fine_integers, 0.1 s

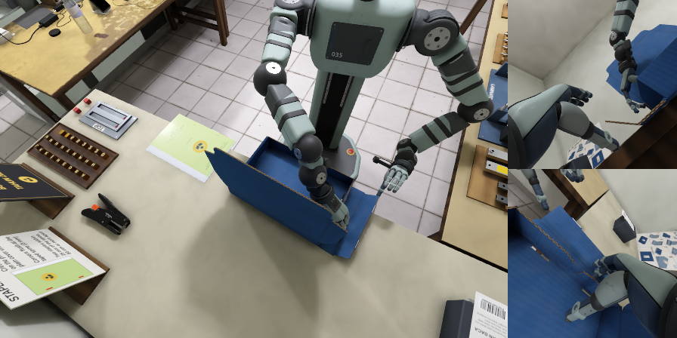R 591 69 845, 0 -4 -100, 36 93 -4, 75, tips 13 -10 103, 17 89 104, 5 65 107, -10 90 102. L 467 207 850, 91 -36 -21, -19 9 -98, 81, tips 13 9 104, 18 -89 104, 3 -90 105, -11 -90 102. Base. Camera 887 -30 1606, -44 -21 -87, -31 95 -6
59068,6873,84535,5787,30830,-702,7508,1259,-1046,10323,1729,8937,10390,493,6508,10725,-1049,9020,10201,46652,20657,85024,-11205,16640,-13345,8060,1257,895,10374,1781,-8928,10417,344,-8981,10472,-1067,-8991,10205,0,0,0

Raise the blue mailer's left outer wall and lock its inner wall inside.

57233,3523,85643,5788,30872,-833,8060,1268,-1050,10329,1731,8932,10392,393,8808,10525,-1045,9037,10196,45427,18014,83215,-10146,15680,-14491,8060,1266,1061,10286,1783,-8895,10416,347,-8983,10468,-1106,-9007,10200,0,0,0
